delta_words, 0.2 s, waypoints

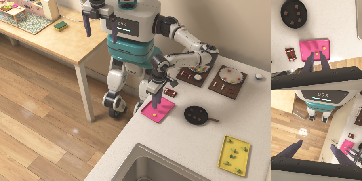R -164 713 1015, 0 100 0, 92 0 -40, 128. L 98 946 798, 1 100 0, -57 1 -82, 25. Base. Camera 991, 0 73 68, 100 0 0

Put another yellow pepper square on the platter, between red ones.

R right 0 L left 3 down 8 away 2 tipaway 0 B500500500
